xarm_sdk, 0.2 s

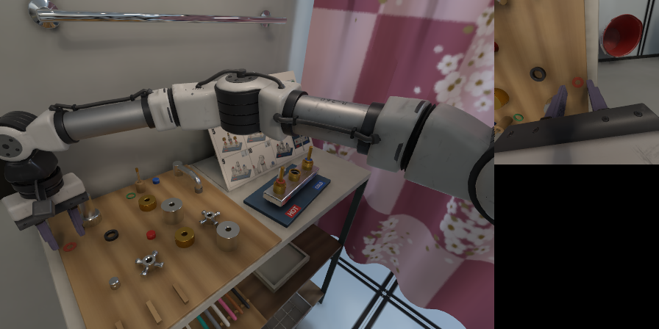R 721 447 38, -2 -1 -100, -30 95 -1, 38. Base. Camera 232 351 451, 70 -49 -53, -54 -84 5
arm.set_servo_cartesian([721.1, 447.3, 38.3, -179.6, -1.1, -162.6])
arm.set_gripper_position(292)
base.move(0.0, 0.0, 0.0)

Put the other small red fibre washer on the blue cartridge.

arm.set_servo_cartesian([719.9, 448.3, 30.3, -179.6, -1.1, -162.6])
